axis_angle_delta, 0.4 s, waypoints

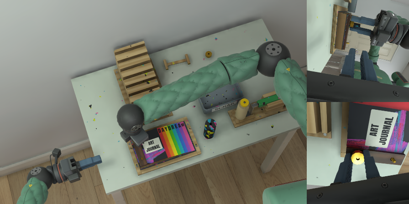R 570 313 63, 0 -1 -100, -92 -38 0, 23. L 531 460 83, 3 -100 0, 0 0 100, 12. Base. Camera -30 371 1708, 40 -9 -91, -30 -95 -4

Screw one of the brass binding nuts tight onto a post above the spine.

right position: 0.0 0.0 -0.1; rotation: 0.00 -0.02 -1.00 37.6; gripper: 0.0
left position: 0.0 0.0 0.0
base: 0.0 0.0 0.0
